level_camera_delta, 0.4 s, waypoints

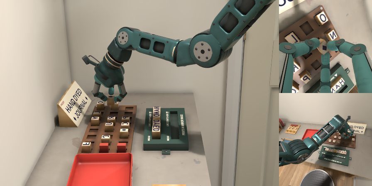R -111 518 1272, -4 86 50, 89 -19 41, 19, tips 0 -21 153, 11 6 150, -18 10 153. Camera 601, -1 37 93, 100 3 0

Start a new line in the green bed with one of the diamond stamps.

R652500482500500500486t500506498i500500500m508495497
